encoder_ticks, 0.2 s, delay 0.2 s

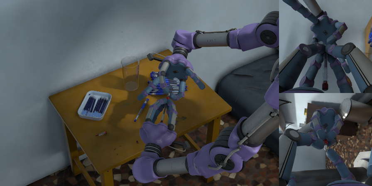R joints 32 3 35 117 -126 138, 544 -48 234, -26 93 -24, -44 -34 -83, 14, tips 0 -17 162, 141 0 162, 0 17 163, -143 0 160. L joints 17 -2 32 143 -105 -61, 532 -12 224, 25 -94 25, -56 -35 -75, 4, tips 0 11 178, 11 0 179, 0 -12 178, -13 0 178. Camera -64 1067 1420, 41 -61 -68, -85 -53 -3
2409,2084,2442,3378,615,3615,14,0,-17,162,141,0,162,0,17,163,-143,0,160,2245,2030,2417,3673,851,1358,4,0,11,178,11,0,179,0,-12,178,-13,0,178

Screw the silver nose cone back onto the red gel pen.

2415,2083,2430,3377,613,3092,14,0,-17,162,146,0,158,0,17,162,-145,0,158,2245,2030,2416,3673,852,1358,0,-4,-10,164,-20,0,156,0,15,159,17,1,157
